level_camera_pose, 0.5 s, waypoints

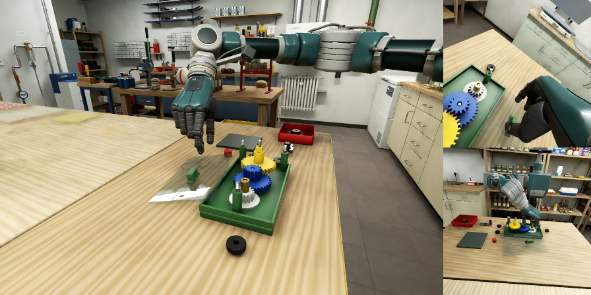R -35 173 456, 9 99 -5, -29 -2 -96, 25, tips 15 19 124, 15 75 126, 6 44 75, -10 40 66, -22 39 59. Base. Camera 290, 0 37 93, 100 1 0
R491543364509599495471498404025t500500500i500500500m500500500r500500500l500500500 B500500500

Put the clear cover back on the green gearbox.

R480552368518598492479496402029t500497500i500502500
